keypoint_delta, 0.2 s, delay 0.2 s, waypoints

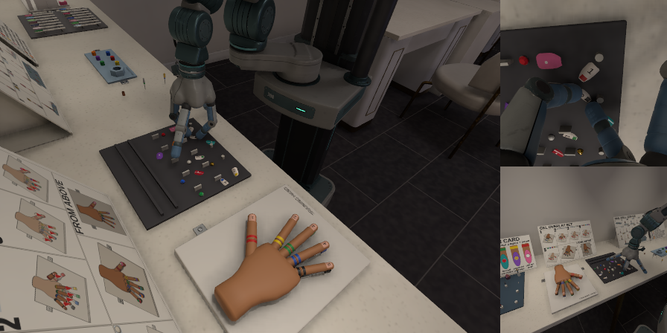R -111 482 603, -2 99 -11, 98 0 -19, 12, tips 0 -16 158, 124 0 138, 0 16 157, -124 0 138. Base. Camera 510, 6 70 71, 100 -9 0

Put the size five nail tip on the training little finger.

R500500499512500500488500505t500508500i500500500m500494500r500500500 B500500500
